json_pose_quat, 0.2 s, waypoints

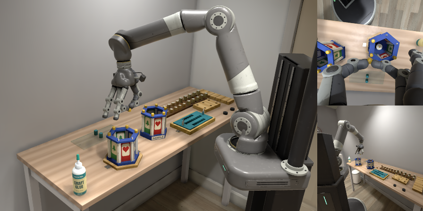R 514 -197 214, -11 15 -98, 68 73 3, 5, tips 0 -16 158, 30 107 170, 0 13 160, -30 109 169. Base. Camera 524 1062 788, -10 -91 -40, -100 9 4
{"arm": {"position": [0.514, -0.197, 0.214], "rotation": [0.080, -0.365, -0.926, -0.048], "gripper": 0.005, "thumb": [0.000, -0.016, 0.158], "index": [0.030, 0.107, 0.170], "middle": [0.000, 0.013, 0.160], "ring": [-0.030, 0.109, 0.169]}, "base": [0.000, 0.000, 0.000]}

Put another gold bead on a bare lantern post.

{"arm": {"position": [0.506, -0.147, 0.217], "rotation": [0.084, -0.365, -0.925, -0.055], "gripper": 0.000, "thumb": [0.000, -0.003, 0.150], "index": [0.030, 0.105, 0.171], "middle": [0.000, -0.007, 0.148], "ring": [-0.030, 0.105, 0.171]}}
